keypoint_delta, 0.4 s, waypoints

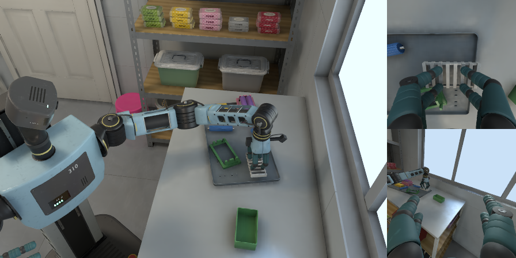R -336 661 253, 94 7 33, 34 -22 -92, 112, tips 19 -66 131, 19 66 131, -19 66 131, -19 -66 131. L 217 928 771, 0 100 0, 7 0 -100, 31, tips 19 24 131, 19 -24 131, -19 -24 131, -19 24 131. Base. Camera 987, -1 70 71, 100 1 0

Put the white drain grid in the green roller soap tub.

R499500499501501500501501500 L460463344496499515508499485t500491498i500513496m500514496r500487497 B500500500
